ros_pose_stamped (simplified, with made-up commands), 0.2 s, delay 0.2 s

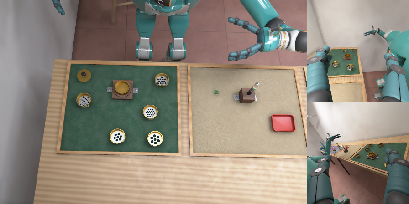R 249 -361 238, 73 68 -6, 63 -70 -32, 126, tips 0 -75 146, 12 74 147, -12 74 147. L 444 198 280, -9 -99 -7, -99 9 -4, 126, tips 0 75 145, 12 -74 147, -12 -74 147. Base. Camera 990 -103 1122, -35 3 -94, 0 100 3
right_pose: {position: {x: 0.2485, y: -0.3612, z: 0.2382}, orientation: {x: -0.713, y: -0.153, z: -0.586, w: 0.353}}
right_gripper: {position: 0.1261}
right_thumb: {thumb_x: 0.0000, thumb_y: -0.0749, thumb_z: 0.1456}
right_index: {index_x: 0.0115, index_y: 0.0736, index_z: 0.1467}
right_middle: {middle_x: -0.0115, middle_y: 0.0736, middle_z: 0.1467}
left_pose: {position: {x: 0.4443, y: 0.1979, z: 0.2802}, orientation: {x: 0.481, y: -0.551, z: 0.471, w: 0.493}}
left_gripper: {position: 0.1261}
left_thumb: {thumb_x: 0.0000, thumb_y: 0.0752, thumb_z: 0.1454}
left_index: {index_x: 0.0115, index_y: -0.0741, index_z: 0.1465}
left_middle: {middle_x: -0.0115, middle_y: -0.0741, middle_z: 0.1465}
base: {forward: 0.0000, left: 0.0000, turn_left: 0.000}

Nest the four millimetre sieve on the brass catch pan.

right_pose: {position: {x: 0.2466, y: -0.3611, z: 0.2864}, orientation: {x: -0.711, y: -0.155, z: -0.589, w: 0.351}}
left_pose: {position: {x: 0.4409, y: 0.1971, z: 0.3315}, orientation: {x: 0.479, y: -0.552, z: 0.474, w: 0.491}}
